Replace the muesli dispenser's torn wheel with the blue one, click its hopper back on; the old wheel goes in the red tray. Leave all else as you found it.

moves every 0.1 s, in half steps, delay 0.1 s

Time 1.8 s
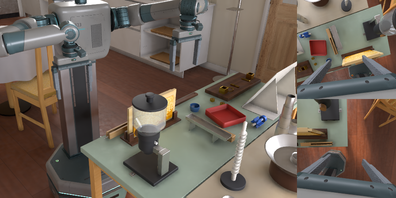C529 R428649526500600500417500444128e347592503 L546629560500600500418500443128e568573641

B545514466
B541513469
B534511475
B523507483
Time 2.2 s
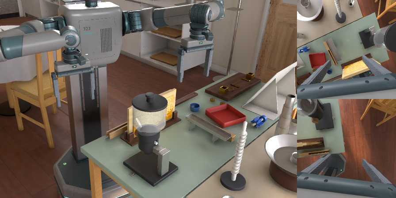C529 R431649514500600501413500450128e348592498 L552629537500600500413500450128e578573620

B510503491
hold
hold
hold
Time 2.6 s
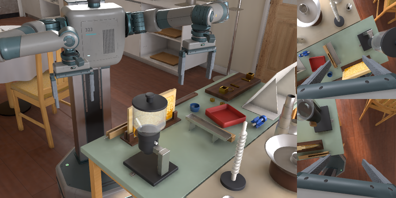C529 R430648512500600500412500453128e347592497 L551628533500600500412500452128e582573611

hold
hold
hold
hold
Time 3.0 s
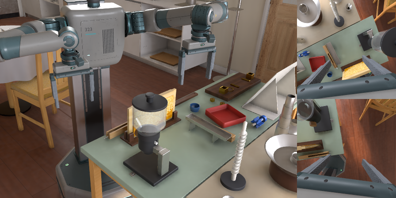C529 R431649511500600501412500453128e348592496 L552629532500600500412500452128e582573611

hold
R509492500500500500497 L495500504500504500500
R525484495500500500489 L492502507500510500494
R551470489 L484506512500522500500
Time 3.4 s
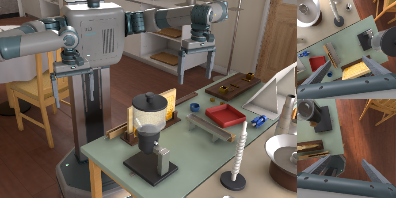C529 R432648511500600500412500453117e349592496 L551629532500600500411500454122e582573611

R576454486500500500490 L477508517500532500495
R595442483 L470510522500540500500
R608434481498500499490 L466512525500546500495
R613432479 L465512527500548500500
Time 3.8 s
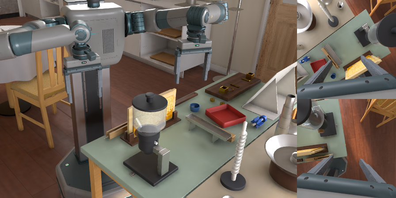C529 R446639507500600501412500453097e364587493 L547631535500600500403500474112e583575612

R615430480498500499490e618454495 L465512527500548500494
R615428480e615436505 L465512527500548500500
R616430478498500499490e611426514 L463512526500548500495
R617432477e612434519 L462512528500550500500
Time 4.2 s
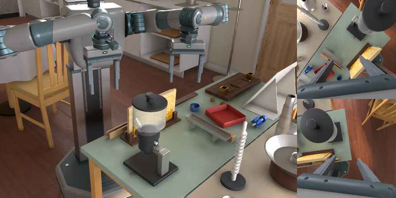C529 R467627504499600501412500453077e384577493 L541634539501600500400501503101e583576612

R620440476498500499492e619452523 L461512527500550500495
R622454475e624470526 L462512525500550500500
R625472474499498497494 L462512525502548501496
R621494474 L464512524502546501500
